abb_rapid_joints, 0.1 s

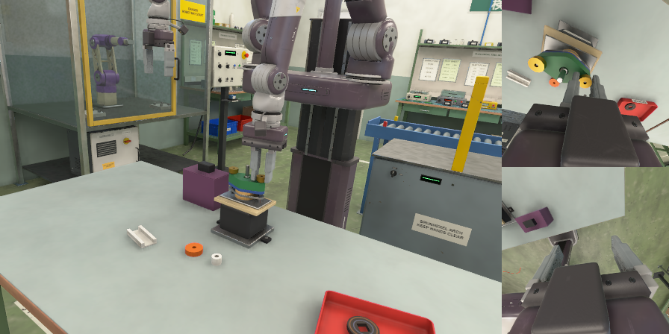R joints 36 3 29 107 -1 40 -36, 325 -384 369, 0 -1 -100, 0 -100 1, 94. L joints -15 34 38 96 0 12 -147, 390 103 167, 0 0 -100, -31 95 0, 24. Torso joints 879. Base. Camera 1006 547 438, -75 -58 -31, -63 77 7
T_ROB_R: MoveAbsJ [36.1,3.4,28.8,107.2,-0.6,40.3,-35.7], vmax, fine, tool0;
T_ROB_R: g_MoveTo 94.0;
T_ROB_L: MoveAbsJ [-14.5,34.0,38.4,95.9,-0.1,11.8,-147.2], vmax, fine, tool0;
T_ROB_L: g_MoveTo 23.5;
Set_torso [878.9];
Set_base [0.0,0.0,0.0];

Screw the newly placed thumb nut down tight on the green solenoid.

T_ROB_L: MoveAbsJ [-14.5,33.6,38.7,96.2,-0.3,11.2,-168.3], vmax, fine, tool0;
T_ROB_L: g_MoveTo 13.1;
Set_base [-0.1,-0.1,0.0];
